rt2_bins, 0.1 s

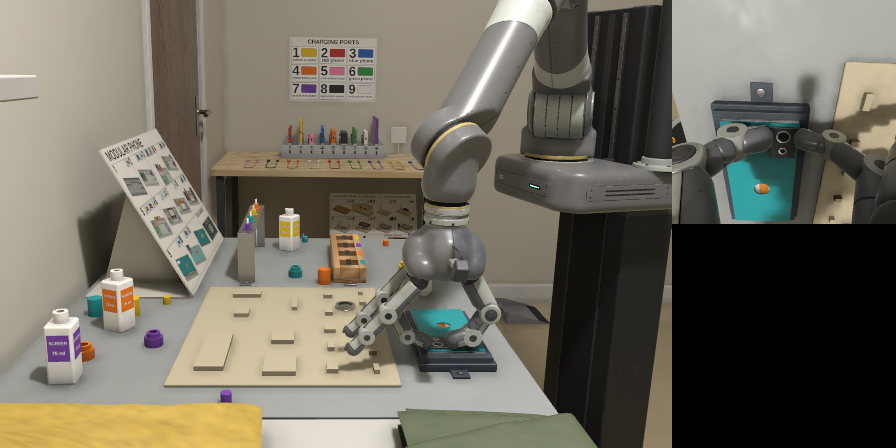R 514 411 31, 1 -1 -100, 96 -27 1, 19, tips 0 -23 158, 30 120 161, 0 20 160, -30 121 160. Camera 914 1213 407, -29 -93 -23, -96 29 2

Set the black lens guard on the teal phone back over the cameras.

0 128 128 128 128 128 128 225 128 128 128 128 128 128 128 129 129 128 128 128
